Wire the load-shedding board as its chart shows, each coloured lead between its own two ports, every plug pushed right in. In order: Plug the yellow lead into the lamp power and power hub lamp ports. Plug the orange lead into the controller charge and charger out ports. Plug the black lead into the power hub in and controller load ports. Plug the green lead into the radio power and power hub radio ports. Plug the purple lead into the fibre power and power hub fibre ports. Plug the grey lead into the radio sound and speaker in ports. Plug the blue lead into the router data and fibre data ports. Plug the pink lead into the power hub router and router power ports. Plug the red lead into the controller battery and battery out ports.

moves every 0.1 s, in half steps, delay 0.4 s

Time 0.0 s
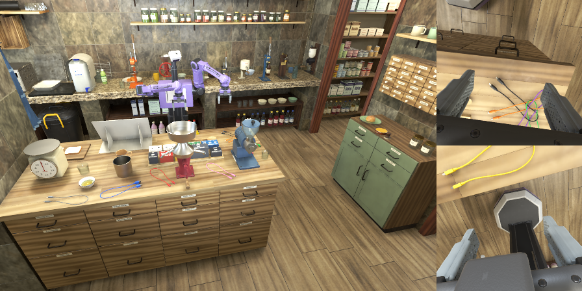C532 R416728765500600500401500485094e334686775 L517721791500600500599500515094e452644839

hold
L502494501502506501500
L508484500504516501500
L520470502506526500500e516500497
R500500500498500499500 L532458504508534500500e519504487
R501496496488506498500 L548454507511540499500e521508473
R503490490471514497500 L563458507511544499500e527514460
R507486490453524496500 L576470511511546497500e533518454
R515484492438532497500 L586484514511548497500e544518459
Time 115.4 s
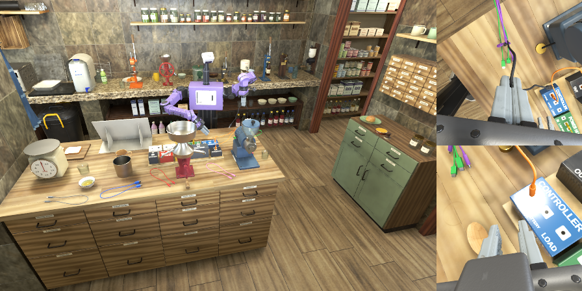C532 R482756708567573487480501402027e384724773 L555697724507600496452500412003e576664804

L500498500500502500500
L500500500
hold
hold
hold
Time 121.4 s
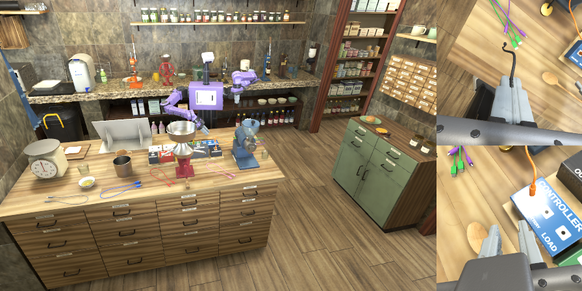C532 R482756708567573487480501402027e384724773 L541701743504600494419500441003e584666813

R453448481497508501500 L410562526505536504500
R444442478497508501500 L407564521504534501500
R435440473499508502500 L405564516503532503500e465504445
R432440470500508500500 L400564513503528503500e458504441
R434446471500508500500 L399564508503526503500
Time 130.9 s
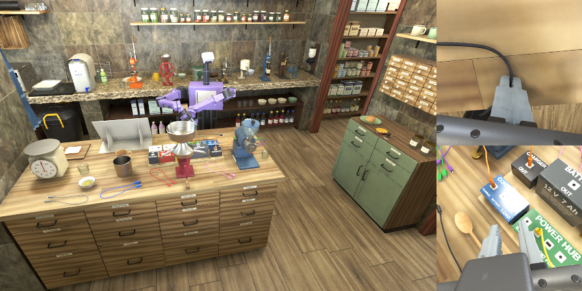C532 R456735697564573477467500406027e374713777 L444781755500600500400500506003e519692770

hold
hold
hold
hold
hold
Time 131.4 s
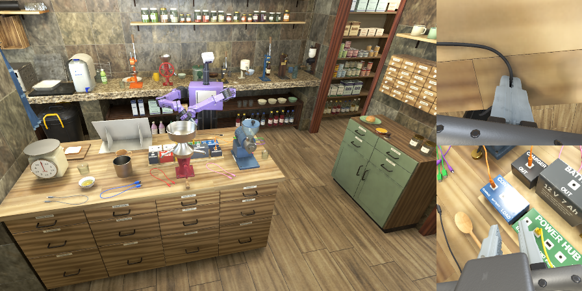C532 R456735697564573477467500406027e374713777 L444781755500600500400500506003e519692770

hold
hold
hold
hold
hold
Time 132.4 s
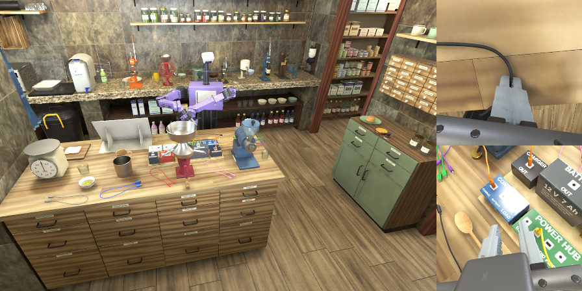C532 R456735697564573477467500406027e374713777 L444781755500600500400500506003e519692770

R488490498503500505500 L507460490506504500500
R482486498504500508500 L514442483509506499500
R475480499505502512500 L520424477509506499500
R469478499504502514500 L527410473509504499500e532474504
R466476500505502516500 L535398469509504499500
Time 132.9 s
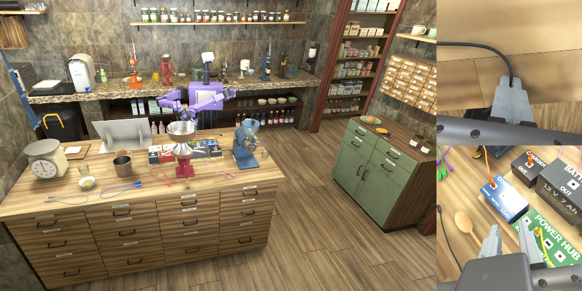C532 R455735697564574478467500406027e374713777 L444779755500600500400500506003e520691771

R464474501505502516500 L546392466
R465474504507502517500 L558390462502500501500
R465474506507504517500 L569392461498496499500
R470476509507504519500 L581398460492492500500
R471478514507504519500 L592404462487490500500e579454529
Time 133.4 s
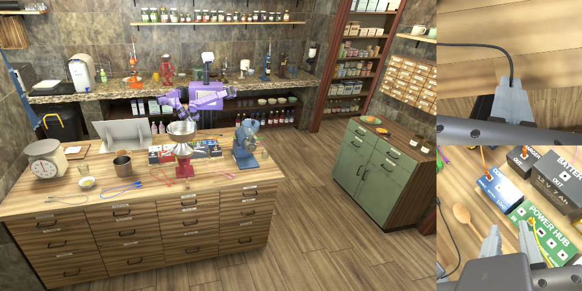C532 R450731696557580479466500406027e375708777 L450762749501600507400500510003e525686771

R474480517507502519500 L601414465484488499500e589460532
R475482519507500517500 L611424468484486499500
R476484522507498517500 L618436470485484500500
R478486524507496517500 L623448475488484498500
R480490529507492517500 L626462485494486498500
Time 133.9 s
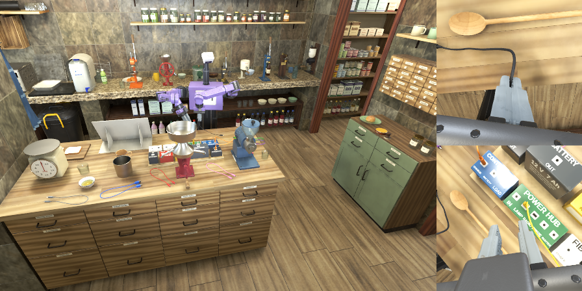C532 R443726698546587482464500407027e376701777 L465741741500600502400499506003e538676775

R482490530505488516500 L628476494501488498500e592504541
R482492532505484516500 L627492502511492499500
R482492532504482514500 L627506508517494499500
R484494533504478514500 L627520517523496501500
R483496534504476514500 L626532525527498500500
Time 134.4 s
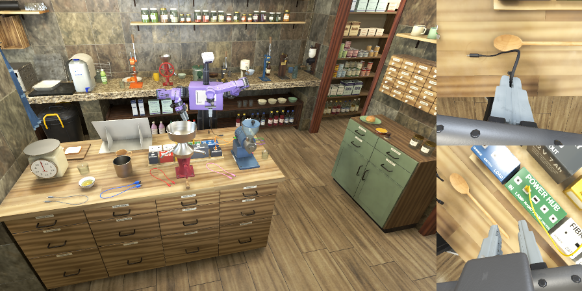C532 R438723703536593488466501406027e376695778 L489729736500600493400499496003e558671784

R485498535504476514500 L624544532531500501500
R489498536504476514500 L620554538531502501500e568548530
R491500535502476513500 L617564541529502501500
R494502534502476515500 L615572542525504500500
R498504533502480513500 L612578543519502500500
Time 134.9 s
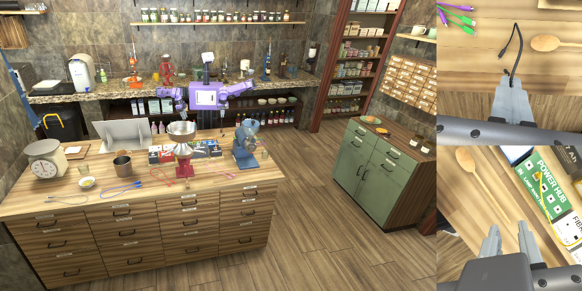C532 R435722709528596495480500402027e375692780 L515731739499600506400499492003e575675791

R500504534500482513500 L608582544513502500500
R504504533500486513500 L602586542504502499500
R507504531500488513500 L598586541498502499500
R508506528500492513500 L591586539492500498500
R511506526500494513500 L585586537488500498500
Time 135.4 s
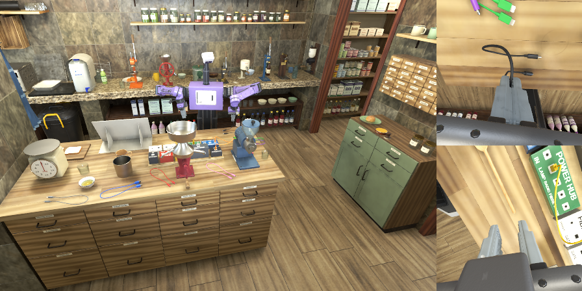C532 R433722716519598500496500400027e374689782 L538744746498597523400500494003e589685799

R513506525501496511500 L577584535482500498500
R514506523501498511500 L571580533480500498500
R512506521500500508500 L564572528478498497500
R512506516500500508500 L555566526480498498500
R510506514500500506500 L546558521482498498500
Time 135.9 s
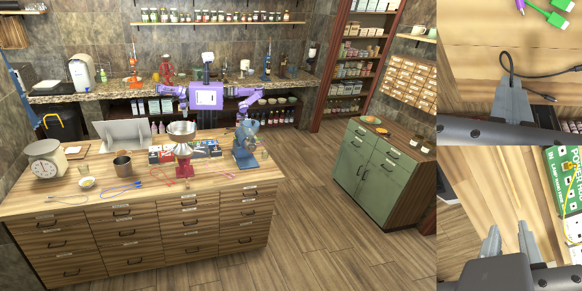C532 R435723722510600500503500400027e374686783 L558762754499598520400500494003e601699813

R509506511500502506500 L536548518484498499500
R508504509 L527536513486498498500
R506502506 L518526508490500499500
L511514505
hold
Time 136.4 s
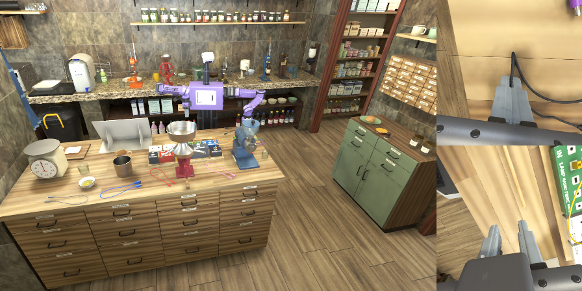C532 R437724726504600500503500400027e375685783 L570776760499600506400500493003e607713830

L502502501498500499500
hold
hold
hold
hold
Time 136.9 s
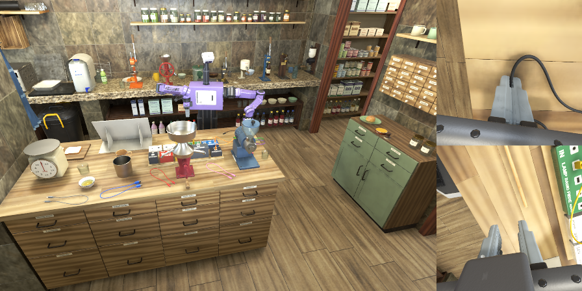C532 R438725727503600500502500400027e376685782 L573780761500600500400500493003e607718837

hold
hold
hold
hold
hold
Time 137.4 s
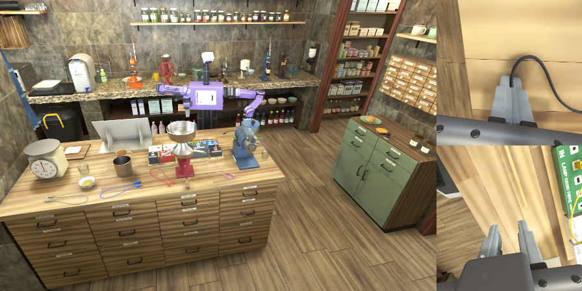C532 R438725727503600500502500400027e376685782 L573780761500600500400500493003e607718837

hold
hold
hold
hold
hold
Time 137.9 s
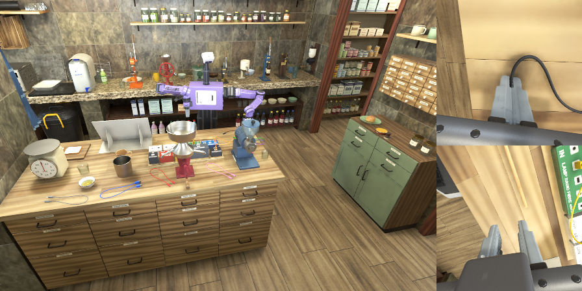C532 R438725727503600500502500400027e376685782 L573780761500600500400500493003e607718837

hold
hold
hold
hold
hold
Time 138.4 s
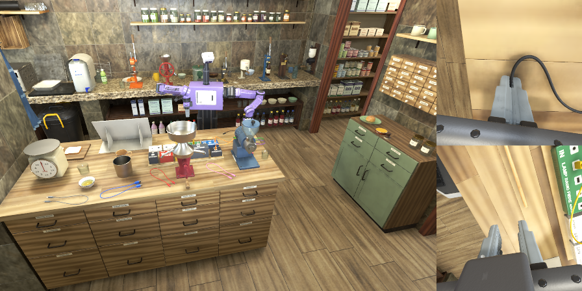C532 R438725727503600500502500400027e376685782 L573780761500600500400500493003e607718837

L510498474
L522498448
L527498435
L526498437
L524498445
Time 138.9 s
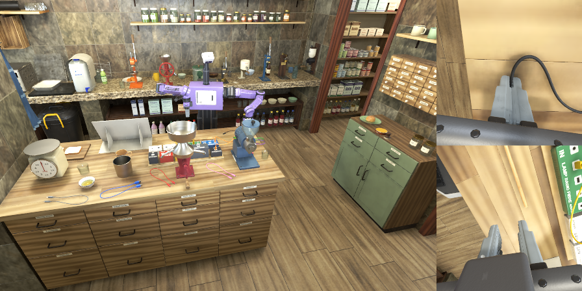C532 R438725727503600500502500400027e376685782 L573780761500600500400500493003e607718837

R499500502 L522498448
L524498445
L525498441
L519498452
hold
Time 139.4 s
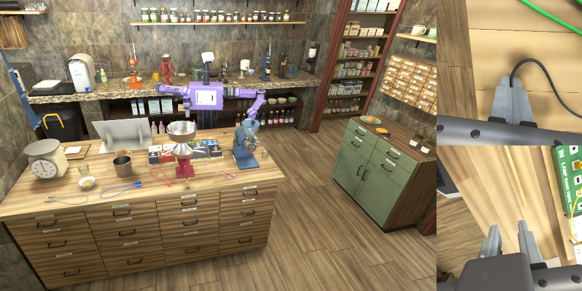C532 R438725727503600500502500400027e376685782 L578780749500600500400500493003e607712828

hold
hold
hold
hold
hold
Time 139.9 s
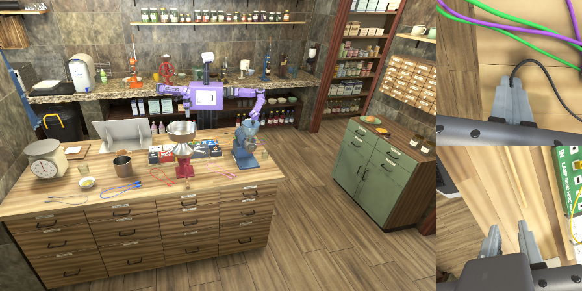C532 R438725727503600500502500400027e376685782 L582780740500600500400500493003e605707819

L500500500500500500524
hold
hold
hold
L500494500
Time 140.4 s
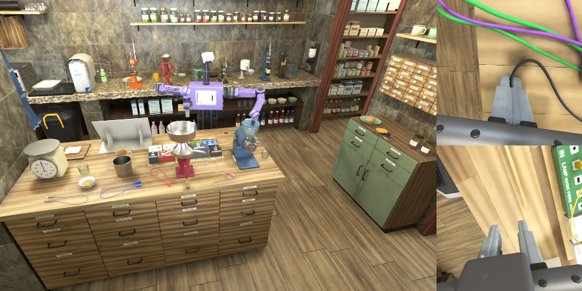C532 R438725727503600500502500400027e376685782 L582780740500600500400500493003e605707819

L500482500
L500464500
L500446500
L501432496498500499500
L506426495494502500500
L508438494492502500500
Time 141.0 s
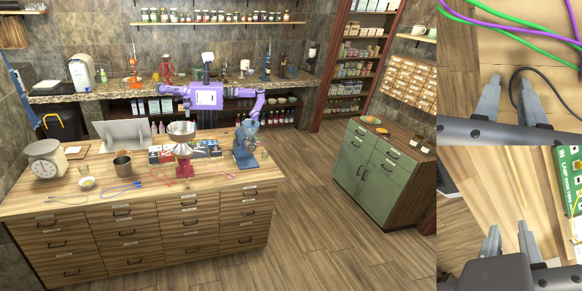C532 R438725727503600500502500400027e376685782 L582779740500600500400500493027e605707819

L508460496
hold
hold
hold
hold
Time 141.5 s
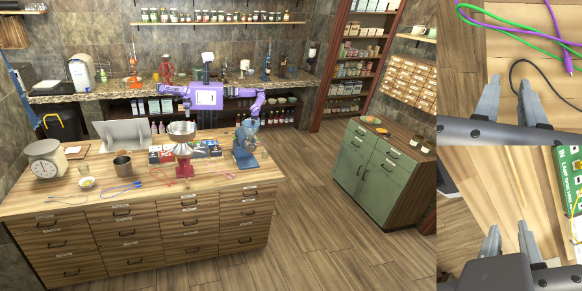C532 R438725727503600501502500400027e376685782 L583766740500600497400500494027e605706822

hold
B500500506
B500500515
B500500527
R504500501 L504502501 B500500538
B500500548
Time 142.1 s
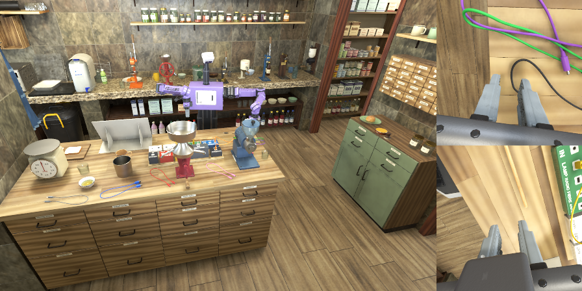C532 R438725727503600500502500400027e376685782 L583764739500600496400500494027e605706822

R504500501 L503500503 B500500557
B500500564
R502500501 L501498503 B500500570
R502498501 L501500503 B500500574
L501500503 B500500578
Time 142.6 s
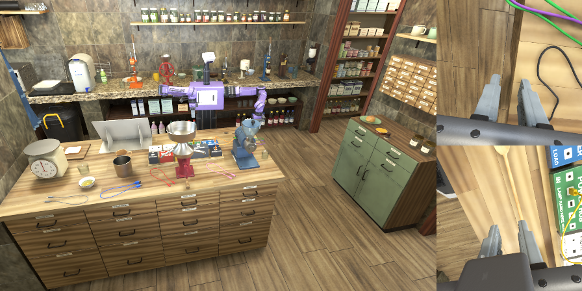C532 R453725724503600501513500401027e385685772 L596764752501600496401500483027e608706837

B500500580
B500500580
B500500578
B500500574
B500500569
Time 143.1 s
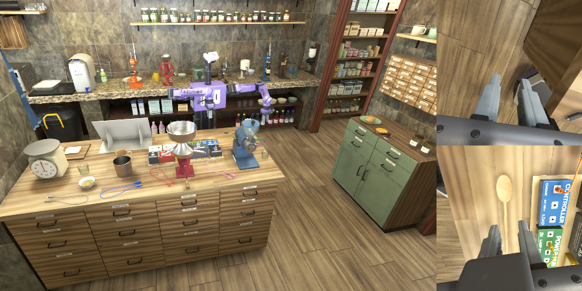C532 R489725723502600502539501408027e410685752 L619764788502600496409500458027e609706874

B500500563
B500500556
B500500548
L499500497 B500500538
B500500527
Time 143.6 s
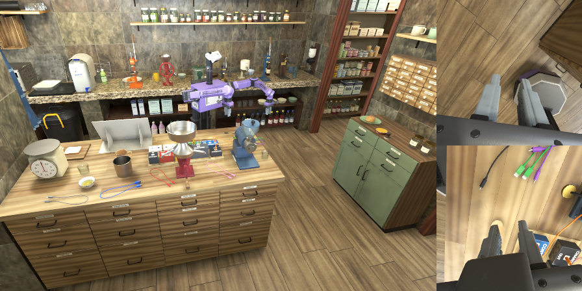C532 R526725733502600502563501423027e443685738 L632764832503600497425500434027e598706911

R497500497 L499498496 B500500516
L499498496
hold
hold
R498500499
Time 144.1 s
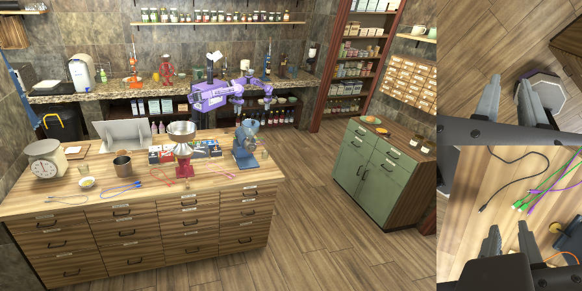C532 R545725743501600502575500434027e463685735 L634764858503600497437500423027e587706931

hold
L500500500
hold
hold
R497514503491512508511
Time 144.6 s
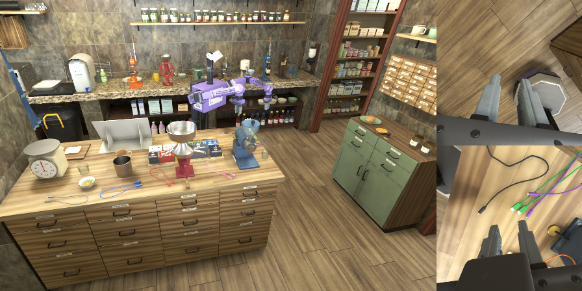C532 R547725744501600502576500435027e464685734 L634764860503600497438500422027e587706932

R496530507483526516500
R491554514475538526500
R488572519471546533500
R483586522472550537500
R478592523473550540500
R472594523476552543500
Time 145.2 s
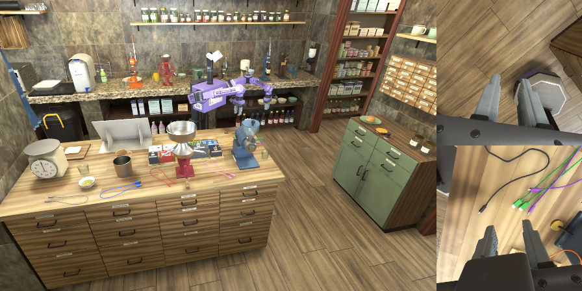C532 R546728745496600497570500429038e465684735 L634764860503600497438500422027e587706932

R469592524478552543500
R466590523481554547500
R466586523485554548500
R462576522491554550500
R462566520495552549500
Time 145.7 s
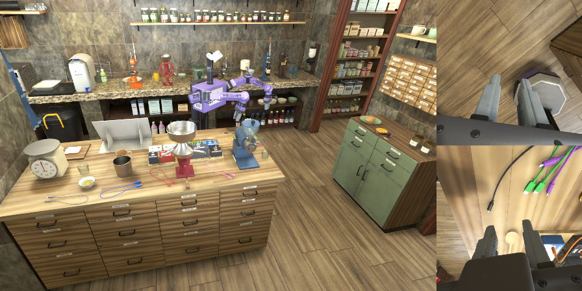C532 R542745749466593486541501409038e477685740 L634764860503600497438500422027e587706932

R466556515497546543500
R474548509498536533500
R486540504500522521500e528526519
R496532501e521518515
R502522501
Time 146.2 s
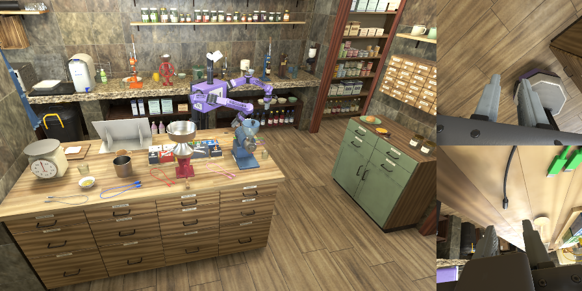C532 R535761753433574498504501400038e491694746 L634764860503600497438500422027e587706932

hold
R500504500
hold
hold
hold
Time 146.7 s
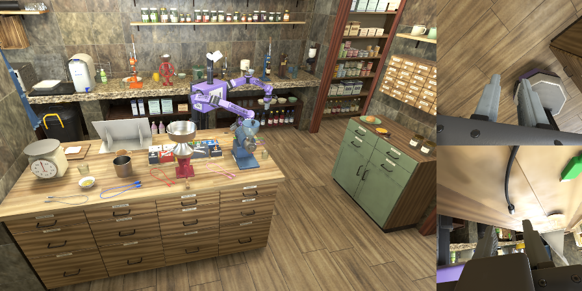C532 R532769754425565507491500400038e497699749 L634764860503600497438500422027e587706932

R484510499500504508490
R469520499502506515500
R459526498502506520500
R459526496503504518500
R463524497502504513500
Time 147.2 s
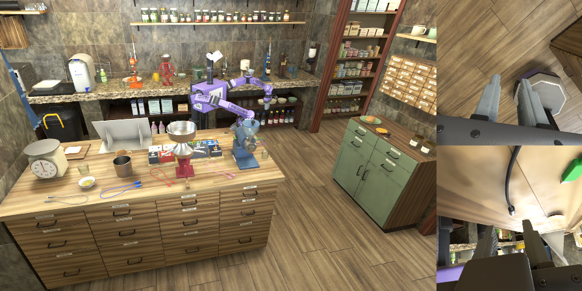C532 R532769754425566507491500400038e497700749 L634764860503600497438500422027e587706932

R469524499501502511500
R475522500500502506500
R481522500
R487520500
R489518501
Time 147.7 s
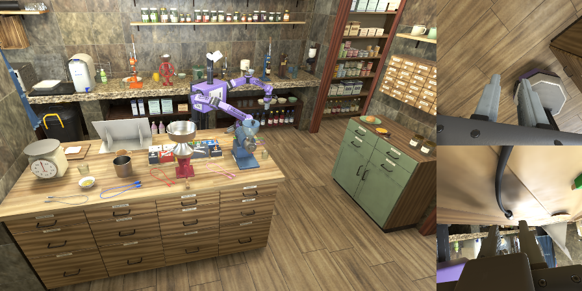C532 R525774754418557511487500401028e496703748 L634764860503600497438500422027e587706932

R494512500
hold
hold
R500504500500500500472
hold
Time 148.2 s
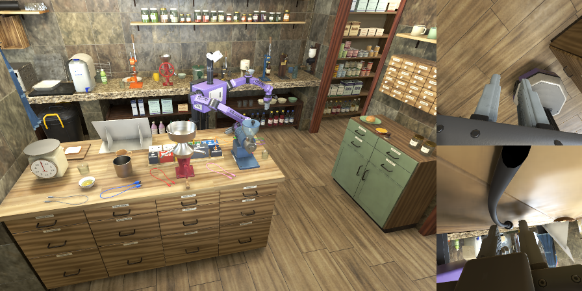C532 R522778754417555511487500401028e495705747 L634764860503600497438500422027e587706932

hold
hold
hold
R498504499
hold
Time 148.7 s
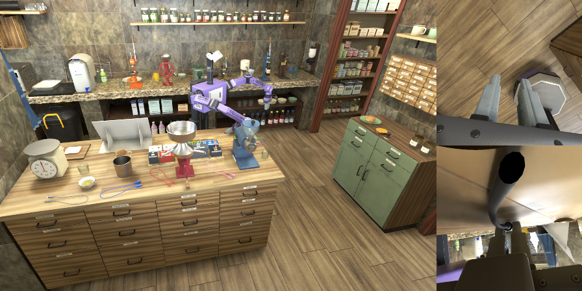C532 R521778754417555511487500401010e495706746 L634764860503600497438500422027e587706932

hold
R499494497499498497500 L499498497500500500511
R499482496500494494500 L497496495
R499462489499490489500 L494492492
R499442483499486483500 L492488491
R498424474498482479500 L487484488500498500500
R498412466500478475500 L484480484
R495406456501476471500 L480478483499494497500
R492404445501476469500 L476478482495492494500
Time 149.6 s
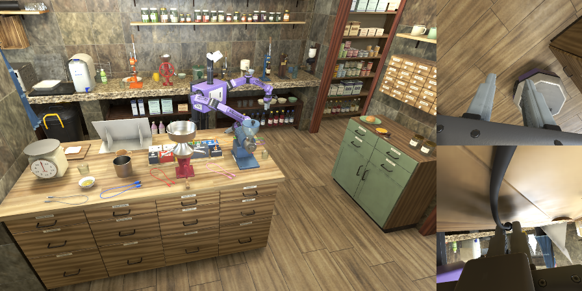C532 R521777753418556509488500401010e493703745 L634764860503600497438500422038e587706932

R489406434502476465500 L471478480494490492500
R488410425502478465500 L467478477493488489500
R482416417503480463500 L463478476492484487500
R479422412506482462500 L460478473492482487500
R474430410506484460500 L458476472490480484500
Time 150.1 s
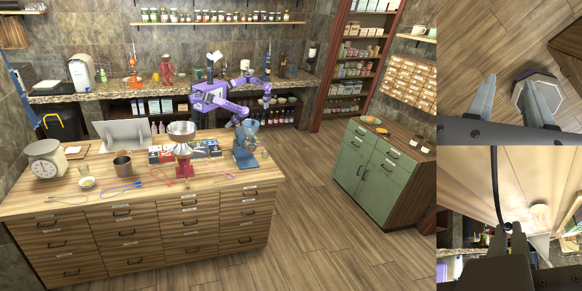C532 R521759746430571497504500400010e481689741 L631760857504600496440500420038e587705932

R469436413506486460500 L455476469490480484500
R463446417507490458500 L452476466491478482500
R459452424509494459500 L449476461492478485500
R452462433509500457500 L447476456494478486500
R446472443510504455500 L447476450494478486500
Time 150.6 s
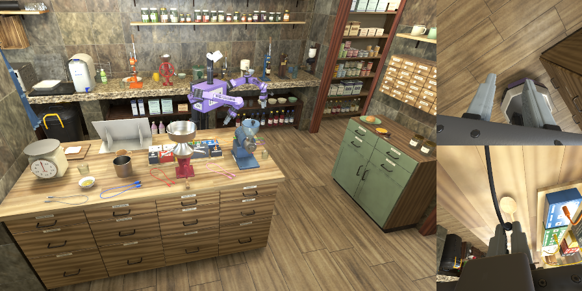C532 R517742729452587492518501402010e461680736 L623756852514599492449500414038e585706934

R438482458510508455500 L446476445495478488500
R432490470510512455500 L443474442497480489500
R424496482507516456500 L439474439497482491500
R418502493506520460500 L440476437498482493500
R409508503505520464500 L439478435498484493500e513428418
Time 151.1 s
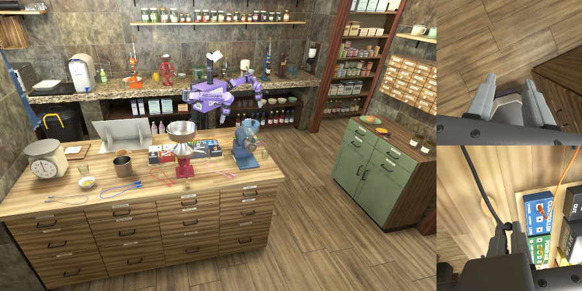C532 R509733714481598496522500402010e437683733 L613751843527596490463500407038e586702932

R401512509504522468500 L437478432498486493500
R391518514502522473500 L433480433498488493500
R381520517502520482500 L430480434498488493500
R371520516500518492500 L428482436498490493500
R365520517502516501500 L429484440498492493500e481440408
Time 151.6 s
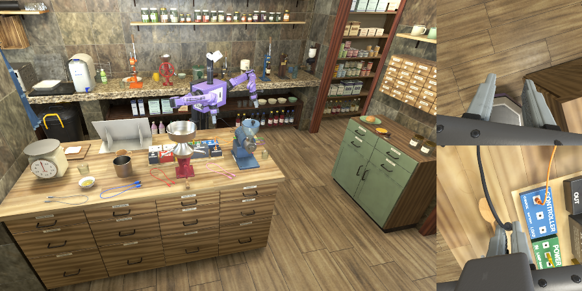C532 R493732710512599501511500401010e410700736 L601745831534594492476500403038e590688919

R359520515502514507500 L429486444498494493500e476448411
R357518514502514513500 L430488449498496493500e472454416
R360516513502510520500 L433490454499496491500e468456421
R365514510504508522500e443476581 L436492457499498491500
R380512509503506524500e450454572 L444494464499498491500
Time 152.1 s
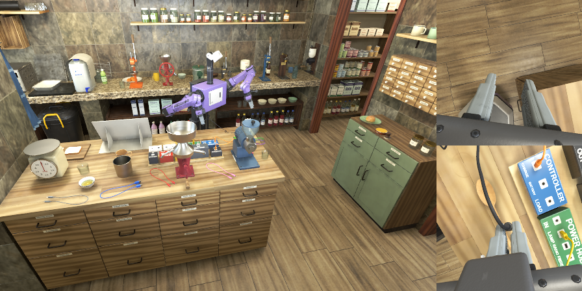C532 R469735713525597498497499400010e392725750 L587741817540591494484500401038e588673899

R397510508504504522500e459450563 L453496471498500493500
R423504505502502520500e471460547 L465496479
R444502504e481470534 L475498486499500497500
R468500501501500509500e491484516
Re496492507
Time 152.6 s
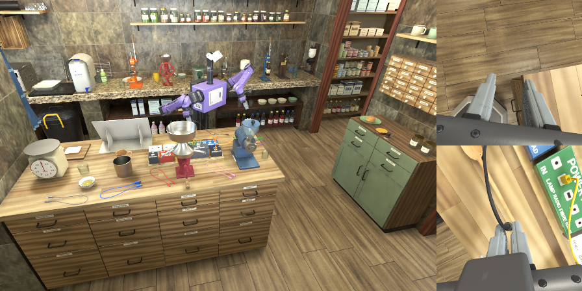C532 R441739715515599498490500401010e381727767 L573739808546589495487501401038e582664883

hold
R500500500
hold
hold
hold
